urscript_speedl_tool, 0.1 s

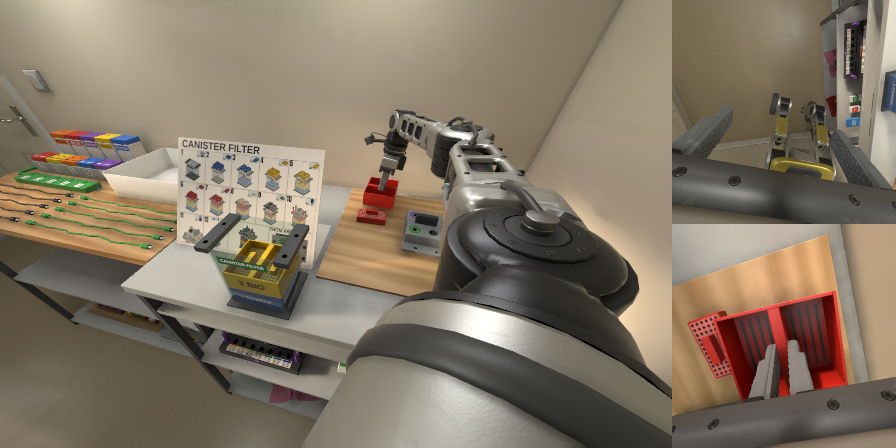R 158 367 684, -14 99 7, 32 -2 95, 11. L -365 89 -42, 0 100 0, 59 0 81, 110. Base. Head -54 38. Camera 455, 0 61 79, 100 0 0

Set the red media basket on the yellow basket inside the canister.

speedl(in_tool([0.027, -0.074, -0.238, -0.06, 0.00, 0.35]), a=5) # right
rq_move(255) # right
speedl(in_tool([0.000, 0.000, 0.000, 0.00, 0.00, 0.00]), a=5) # left
rq_move(0) # left
set_base([0.000, 0.000, 0.00])
set_head([0.00, 0.00])
